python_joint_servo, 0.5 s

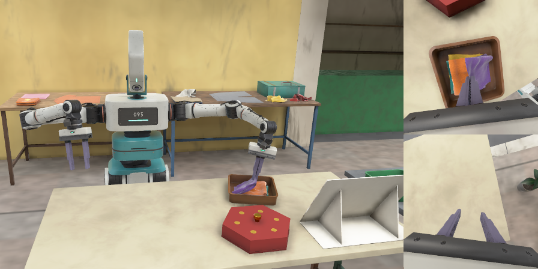R joints 94 62 -72 112 -88 97 71, 466 -274 981, 25 8 -97, -33 -93 -16, 59. L joints 109 59 -119 52 114 -91 -30, 497 529 889, -6 -15 -99, -33 -93 16, 2. Torso joints 286. Base. Camera 2008 -117 1606, -93 23 -30, 23 97 4
right.servo_j([1.648, 1.075, -1.261, 1.946, -1.537, 1.687, 1.238])
right.gripper.move(0.059)
left.servo_j([1.905, 1.023, -2.085, 0.902, 1.986, -1.588, -0.523])
left.gripper.move(0.002)
torso.move(0.286)
base.move(0.000, 0.000, 0.000)

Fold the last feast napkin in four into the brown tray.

left.servo_j([1.741, 0.901, -2.043, 0.546, 2.061, -1.625, -0.739])
left.gripper.move(0.000)
